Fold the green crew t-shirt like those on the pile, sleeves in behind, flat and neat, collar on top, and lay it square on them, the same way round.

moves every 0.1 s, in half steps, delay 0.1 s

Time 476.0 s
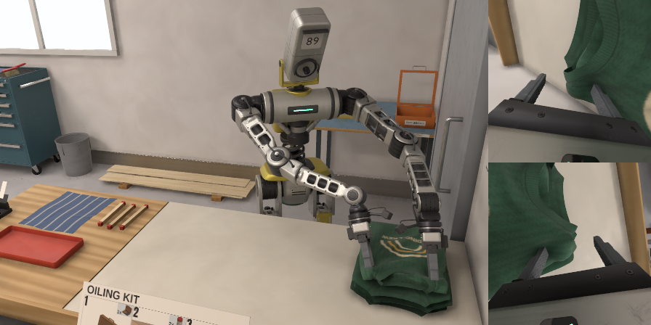C524 R589711519512579440470446422088e526655595 L631712504497582443530555578087e634647604

R501500498 L499502497
R501494498499502502482 L497496497499500502483
R501484496497502501500 L494486498
R504476495497500501463 L492476498497500501460
R503474497 L493472496498500499465
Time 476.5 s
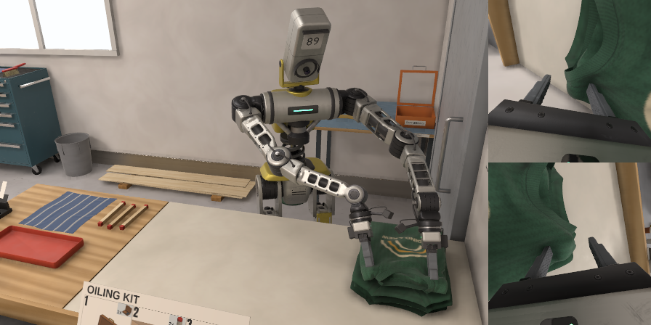C524 R589710518511579440469445422070e526655594 L630711504497582443530555578070e635646605

R505478497497500501471 L493476496499500502471
R503484497 L495482496
R503490499 L496488499
R501496498
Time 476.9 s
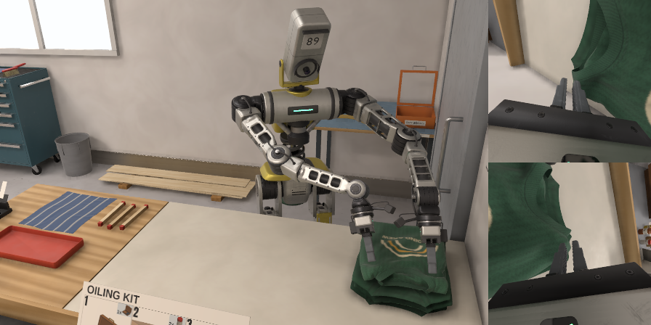C524 R590705518511578439470444423012e526653594 L629705503496582443530556578012e636644605

R501502498497500501500 L498502499497500501500
R501510498 L501510498
R500518500 L501516498
R498522499 L498522499498500499500
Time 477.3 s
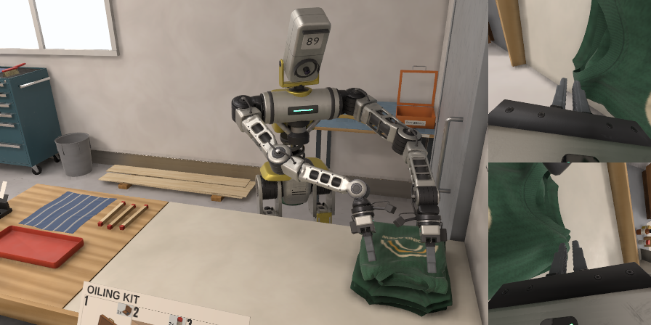C524 R590705517510578438470443424012e527653594 L628706503496581442529557577012e637644605

R500524500 L498524499
R502520501497500501500 L500520500
R500514500 L500514500
R498508499500500500500 L502508501
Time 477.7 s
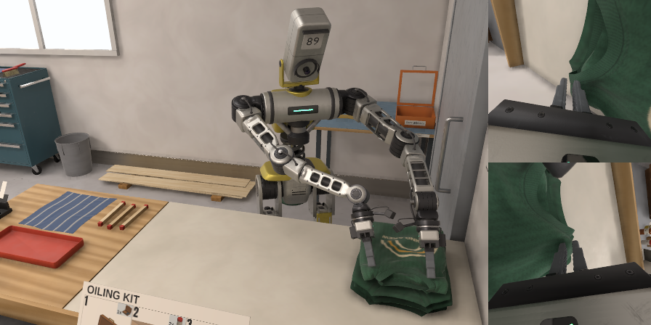C524 R590710517510577437470442424012e529654596 L628710503496581441529557577012e634647604

R500502500
hold
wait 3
R500500500 L500502500
R500502500 L500504500
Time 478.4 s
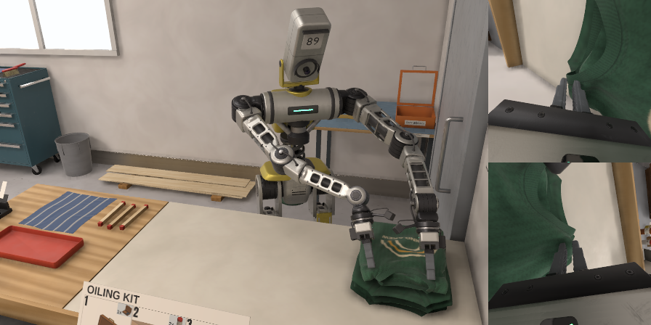C524 R590711517510577437470442424012e529654596 L628711503496581441529557577012e634647604

R500504500 L500506500
R500506500 L500506500
R500506500 L500506500
R500506500 L498506499
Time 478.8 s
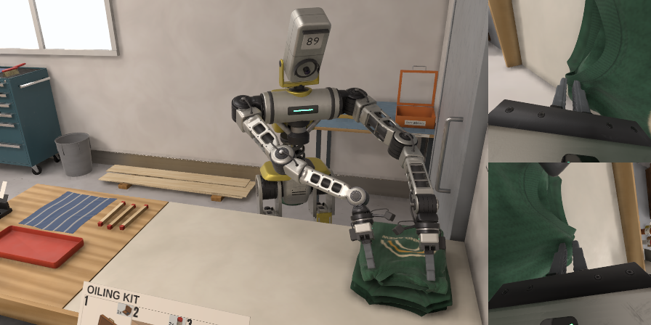C524 R590711517510577437470442424012e529654596 L628712503496581441529557577012e633648604

L498506499
R500504500 L500506500
L502506501499500502500
hold
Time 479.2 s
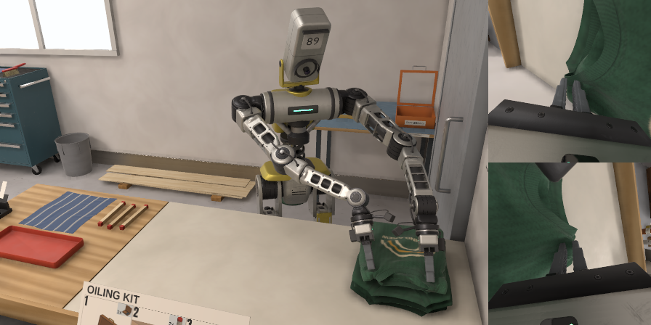C524 R590712517510577437470442424012e530654596 L628713503496581441529557577012e632648604

L500504500
L500502500
R500500500
hold
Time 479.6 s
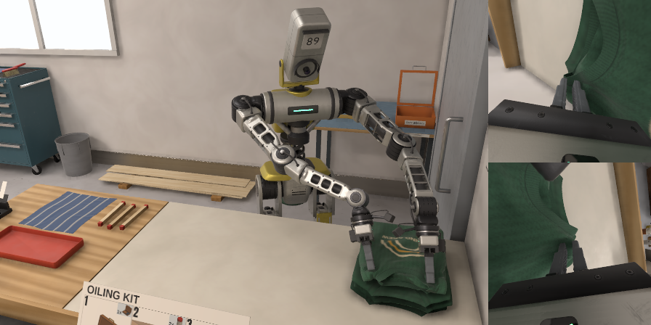C524 R590712517510577437471442424012e530654597 L628714503495581441529558576012e632649604

hold
L500502500
R500502500 L500504500
R500504500 L500506500
R500504500 L500508500
R500504500 L500508500
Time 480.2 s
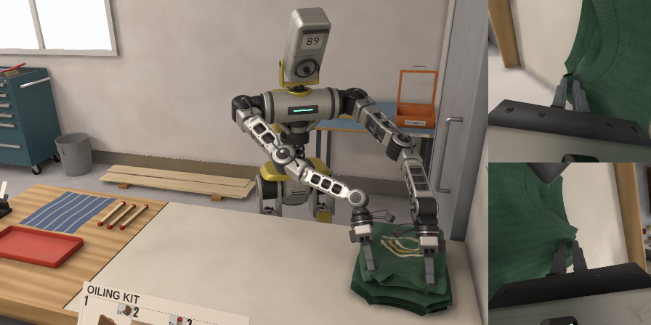C524 R590713517510577437470442424012e530654597 L628715503495581441529558576012e632649604

R500504500 L500508500
L500508500
R500504500 L500508500
R500506500 L500508500
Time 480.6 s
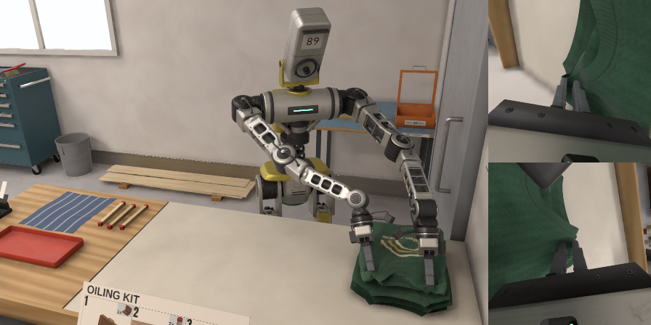C524 R590713517510577437470442424012e531654597 L628716503495581441529558576012e630650604

R500508500 L500510500
R500508500 L500512500
R502506501
hold
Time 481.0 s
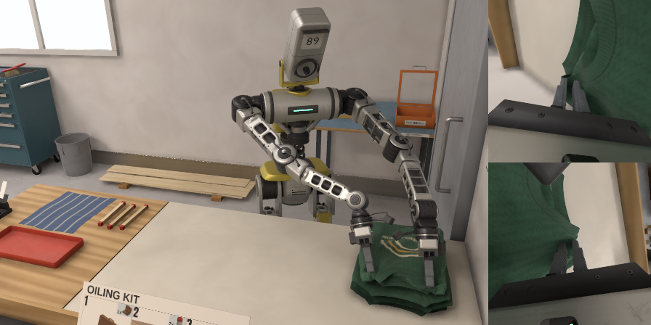C524 R590715517510577437470442424012e532654598 L628717502495580441529558576012e629651604

R501504498
hold
hold
hold
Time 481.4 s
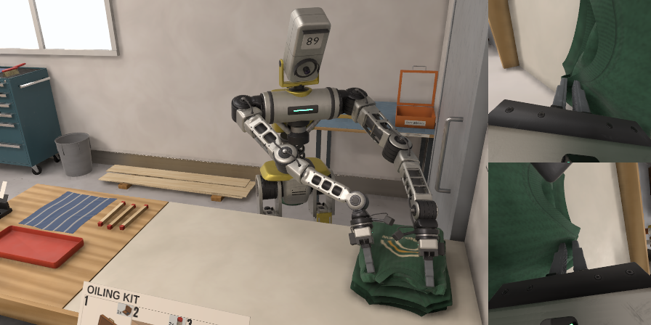C524 R590715517510577437470442424012e532654598 L628717502495580441529558576012e629651603

R500502500
R500504500
R500506500
R501506498
R501506498
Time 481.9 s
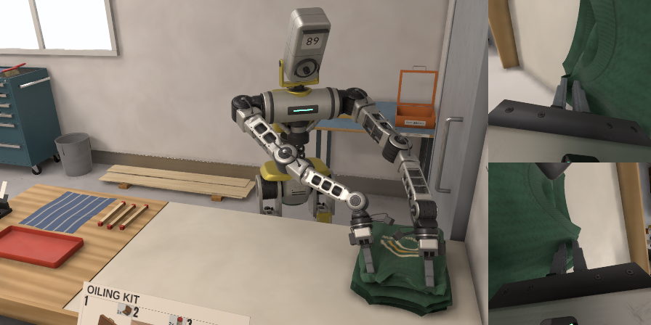C524 R590716518510577437470442424012e532654598 L628717502495580441529558576012e629651603

hold
R500506500
hold
R500508500
hold
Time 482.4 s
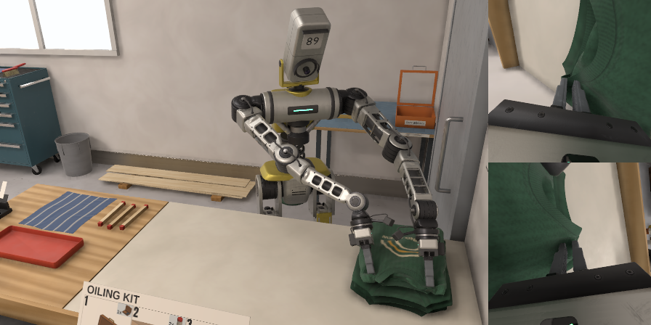C524 R590716517510577437470442424012e533654598 L628717502495580440529558576012e629651603

hold
hold
R500498500 L499500502503500499500
R500488500 L501490503
R498478499503500499500 L501480503503502499500
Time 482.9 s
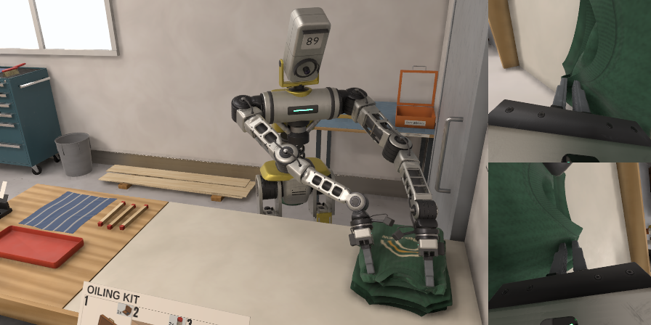C524 R590716518510577437470442424012e533654598 L628716503495580441529558576012e629650604

R500468500 L502468501503500499500
R500462500503500499500 L500462500503500499500
R501462498503500499500 L500462500503500499500
R501466498503500499500 L500462500503500499500
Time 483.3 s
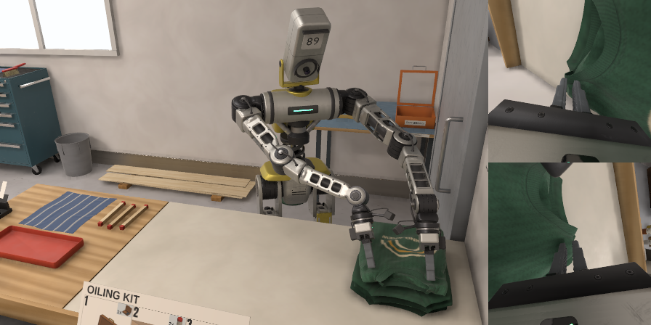C524 R590710518511578438470443423012e528654595 L628711503496582442530556577012e633647604

R502468501503500499500 L499464502503500499500
R500470500503500499500 L500470500503502499500
R498476499 L500478500503502499500
L498488499
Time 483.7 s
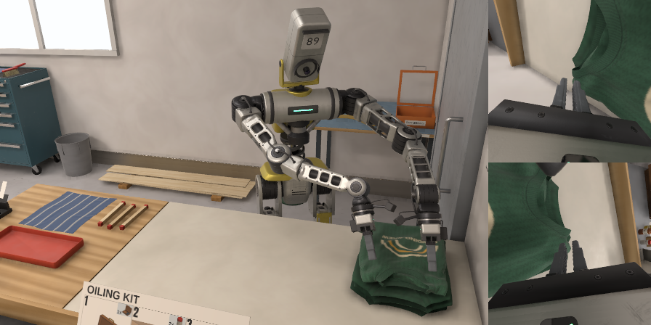C524 R590703517511579440469445422012e526652593 L629703503497583444531554578012e636643604

hold
R502500501
hold
L500500500
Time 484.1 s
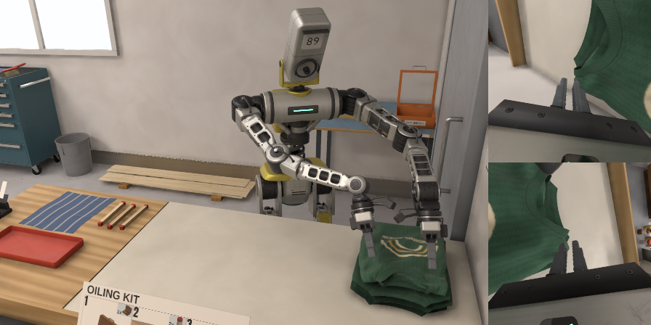C524 R590701517512579440469445422012e525651593 L628702503497583444531554578012e636642604

hold
R499496504502500501500 L499496502
R499490508503500499500 L499488508503498499500
R500480515503500499500 L499478516
R497474522505500497500 L497470522504500499500
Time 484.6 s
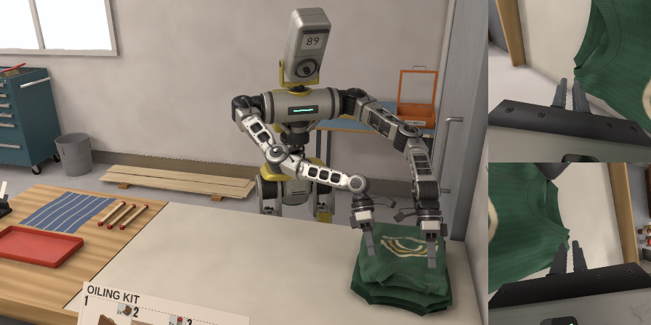C524 R590700518512580441469446421012e525651592 L628701504497583445531553579012e638641604

R496468524505500497500 L498468525505500497500
R496468524505500497500 L498468525505500497500
R498470525507498498500e487504496 L496468524505500497500
R498470525e490508499 L498468525506500500500
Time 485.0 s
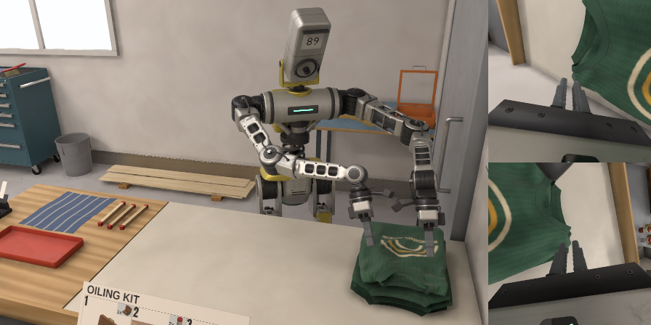C524 R589694523513581443468449420012e519652590 L628694509499585447531550580012e644637607

R499472523504500499500 L497470522504500499500
R498478518504500499500 L498476518504500499500
R498484512504500499500 L498484512
L498492506
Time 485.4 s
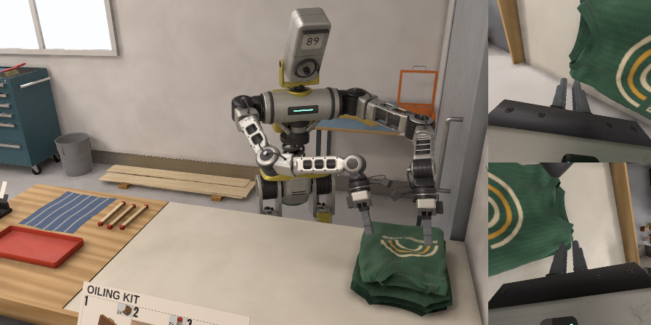C524 R589688528514583447469453418012e517652590 L627688513500587450532547582012e648633610

hold
hold
hold
R493500508500500500506 L496496505502500501506
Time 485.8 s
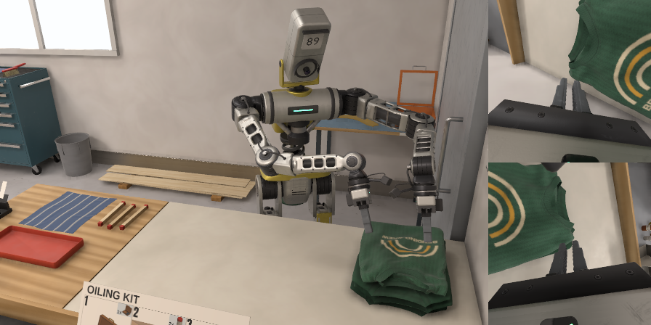C524 R589687529514584448469454417012e517652589 L627687514500587451532547582012e649633610

R484498518501498498520e479522501 L493492515504500499520
R472496529503496499500e463530503 L488482524508502501500
R463494536504496499516e455530502 L483478532512502502516
R459494543505496497500e451530503 L480474536512502502500
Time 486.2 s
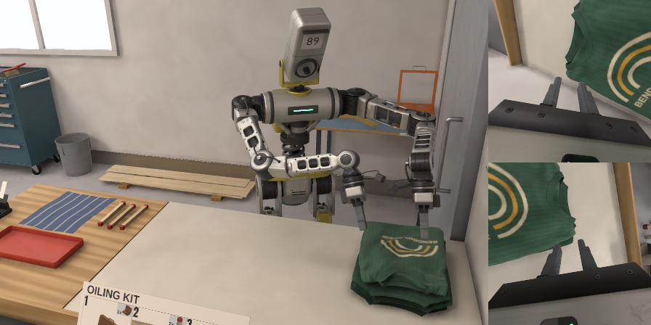C524 R585686533516584449470455416046e513656590 L625684518499589455532543584046e650631611

R458496545507494498515e450530505 L481476538512502502515
R456496545506494500500e453528508 L481474538514502502500
R456494545506494500515 L481474538514504502515
R456494545505496497500 L480474538514504502500
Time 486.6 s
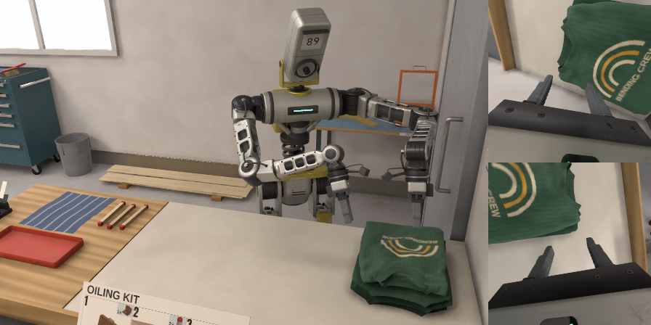C524 R575685543519586453473458413076e502662591 L621679526497593463533536587076e652628612

R458494545505496497512 L481474538514502502512
R458496545506494500500 L481474538512502502500
R458494545506494500500e463522516 L481474538512502502500
R458494545506494500500 L480476536514502502500
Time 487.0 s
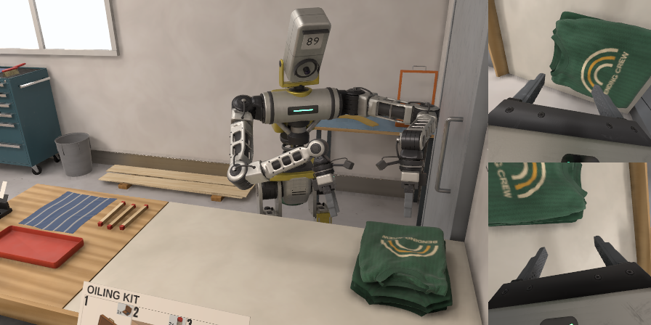C524 R566684552522587457476462411090e492666593 L617673534495596472534528590090e653625613

R459496542504496499500 L481478534512502502500
R469496532504496499500 L485482527510502503500
R480498523 L492488518506502502500
R490500511 L497494510
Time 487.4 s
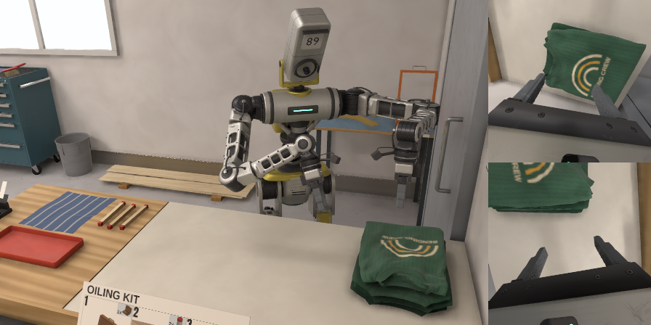C524 R559682560524588460478465409090e485670596 L614669541493598480535522591090e654623614

R497500503 L499498504502500501500
hold
hold
hold
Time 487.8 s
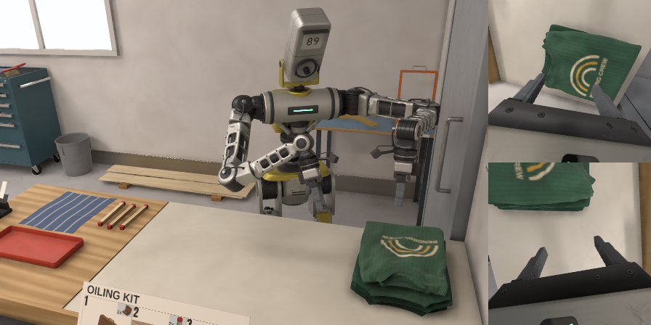C524 R558682561524589460478465409090e484670596 L613668542493598481535521591090e654622614

hold
hold
hold
hold
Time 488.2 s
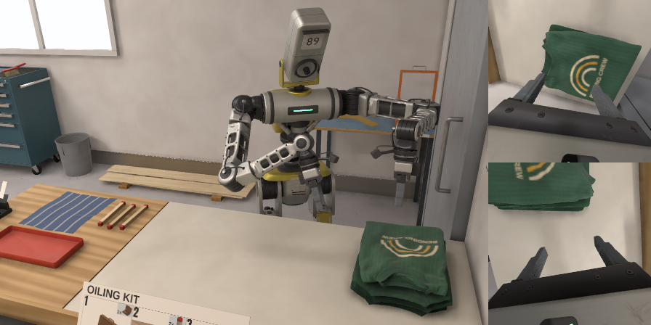C524 R558682561524589460478465409090e484670596 L613668542493598481535521591090e654622614

hold
hold
hold
hold
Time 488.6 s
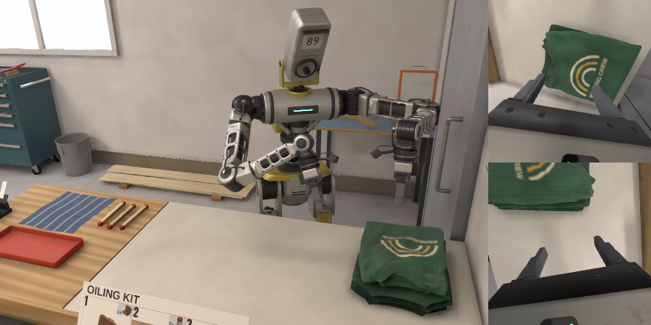C524 R558682561524589460478465409090e484670596 L613668542493598481535521591090e654622614

done
